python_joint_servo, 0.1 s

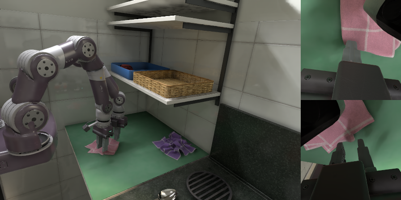R joints -21 21 38 106 6 18 -8, 340 -72 884, -6 1 -100, 40 -92 -4, 28. L joints -26 40 28 78 5 37 -116, 442 -13 883, -7 -3 -100, -66 75 3, 0. Torso joints 739. Base. Camera 100 -836 1415, 53 79 -33, 84 -54 6
right.servo_j([-0.373, 0.374, 0.663, 1.850, 0.109, 0.308, -0.146])
right.gripper.move(0.028)
left.servo_j([-0.458, 0.691, 0.496, 1.361, 0.091, 0.647, -2.032])
left.gripper.move(0.000)
torso.move(0.739)
base.move(0.000, 0.000, 0.000)

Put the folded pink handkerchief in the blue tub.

right.servo_j([-0.381, 0.380, 0.671, 1.858, 0.058, 0.279, -0.089])
left.servo_j([-0.457, 0.713, 0.498, 1.347, 0.092, 0.637, -2.034])
